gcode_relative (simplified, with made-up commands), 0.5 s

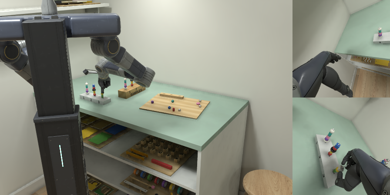R 546 -180 69, 3 0 -100, 100 -1 3, 12, tips 17 28 107, 17 66 108, 6 44 74, -10 40 66, -21 39 60. L 495 182 218, 0 0 -100, -100 0 0, 96, tips 15 12 123, 21 -106 124, 4 -106 125, -13 -107 122, -28 -104 102. Base. Camera -1185 -183 683, 92 -15 -36, -17 -99 -2

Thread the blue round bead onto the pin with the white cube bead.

T1 G91 G1 X-4.2 Y-6.0 Z54.9 A0.0 B0.0 C1.4 S14.8
T1 M100 (thumb) 0.0 -3.0 0.1
T1 M100 (index) 0.1 2.1 0.1
